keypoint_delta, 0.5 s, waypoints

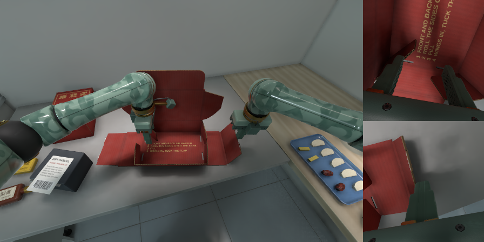R 215 465 350, -3 99 11, 100 3 1, 0. L -117 463 356, -1 100 2, 0 2 -100, 58. Base. Head 0 48. Camera 547, 0 74 67, 100 0 0

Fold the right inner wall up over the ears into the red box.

R551529500482498500491501500 L494504497503496478502503502 B500500500
